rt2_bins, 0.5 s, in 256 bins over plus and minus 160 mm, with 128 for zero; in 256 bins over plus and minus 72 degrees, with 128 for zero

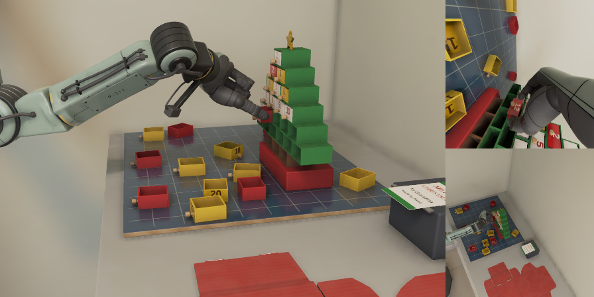R 747 -25 135, 83 -4 -56, 4 100 -1, 29, tips 19 23 149, 20 89 150, 8 52 84, -13 49 74. Base. Camera 461 -938 363, 22 93 -31, 97 -23 -1

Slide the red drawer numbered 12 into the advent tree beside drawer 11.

0 112 154 117 129 129 128 192 128 128 128 128 128 128 128 129 130 128 128 130 128 128 128
